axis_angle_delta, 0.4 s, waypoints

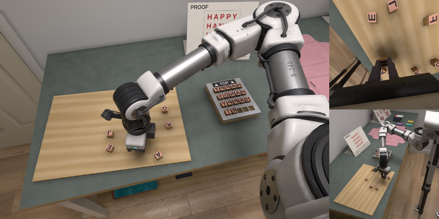R 497 220 62, -1 1 -100, 95 -31 -1, 19. Base. Camera 244 208 612, 55 -13 -83, -24 -97 0

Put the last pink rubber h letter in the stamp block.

position: 2.1 -15.1 2.2; rotation: 0.00 -0.05 1.00 6.3; gripper: 0.0
base: 0.0 0.0 0.0
